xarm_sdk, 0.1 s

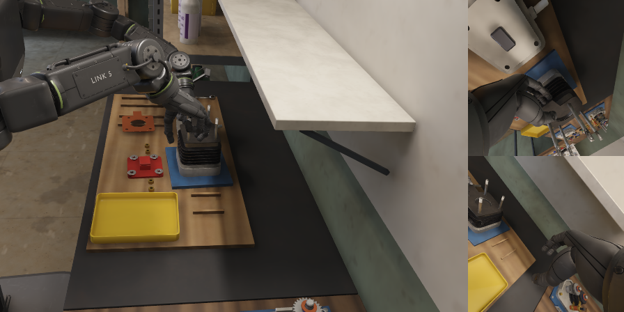R 491 -283 283, 0 0 -100, 98 20 0, 47, tips 13 10 104, 20 68 106, 6 69 105, -8 34 55, -18 33 50. L 573 70 128, 8 -100 0, 0 0 100, 22, tips 12 -22 104, 20 -56 106, 5 -56 105, -8 -34 55, -18 -33 50. Base. Camera 370 -1063 751, 24 81 -54, 97 -22 10
right.set_servo_cartesian([490.5, -282.5, 283.5, -179.9, 0.1, 101.6])
right.set_gripper_position(491)
right.move_thumb(12.6, 9.5, 104.5)
right.move_index(20.4, 68.3, 105.6)
right.move_middle(5.6, 69.0, 105.5)
right.move_ring(-8.2, 33.9, 55.5)
right.move_little(-18.3, 32.7, 49.9)
left.set_servo_cartesian([573.2, 70.2, 127.5, 90.1, 0.1, 4.8])
left.set_gripper_position(231)
left.move_thumb(12.4, -21.8, 104.3)
left.move_index(19.7, -56.3, 105.6)
left.move_middle(5.1, -56.4, 105.4)
left.move_ring(-8.3, -34.0, 55.5)
left.move_little(-18.2, -33.0, 50.3)
base.move(0.0, 0.0, 0.0)

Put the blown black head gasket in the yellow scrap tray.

right.set_servo_cartesian([490.4, -282.3, 283.6, -179.9, 0.0, 101.6])
right.set_gripper_position(496)
right.move_thumb(12.8, 8.8, 104.4)
right.move_index(20.4, 68.8, 105.5)
right.move_ring(-8.2, 34.0, 55.6)
right.move_little(-18.0, 32.8, 49.2)
left.set_servo_cartesian([573.3, 65.5, 127.9, 90.1, 0.0, 4.9])
left.move_thumb(12.3, -21.6, 104.3)
left.move_index(19.7, -56.5, 105.7)
left.move_middle(5.1, -56.3, 105.4)
left.move_ring(-8.3, -34.0, 55.6)
left.move_little(-18.1, -33.0, 50.3)
base.move(0.0, -0.1, 0.0)
